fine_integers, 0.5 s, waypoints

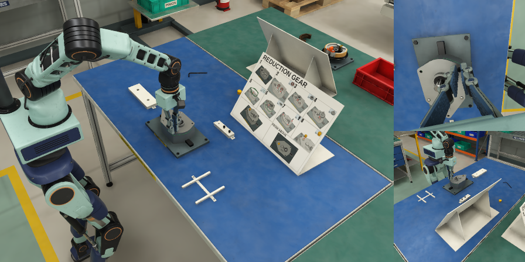R 411 -205 93, 1 -1 -100, -98 -18 0, 9. Base. Camera -128 -1152 1057, 42 61 -67, 82 -57 -1
41079,-20543,9333,24113,-20092,159,858,0,0,0

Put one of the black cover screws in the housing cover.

41075,-20546,9339,24199,-19987,161,2358,1,4,1
